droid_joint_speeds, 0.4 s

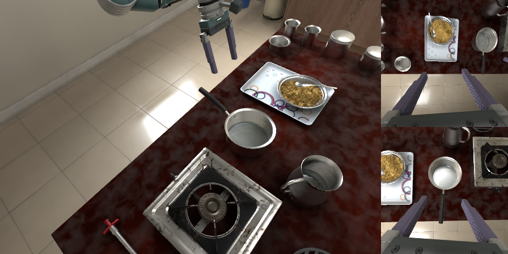R joints 36 13 -81 94 -164 86 84, 312 -23 297, 37 -4 -93, -9 -100 0, 80. L joints 19 91 -42 119 -98 57 38, 278 325 421, 19 -14 -97, 13 -98 17, 80. Torso joints 866. Camera 625 -491 730, -43 41 -81, 75 66 -6

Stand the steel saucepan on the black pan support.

[-0.01, -0.01, -0.01, -0.04, -0.01, -0.04, 0.00, 0.00, -0.23, -0.02, 0.20, -0.02, -0.03, -0.02, 0.00, 0.00, -0.090]
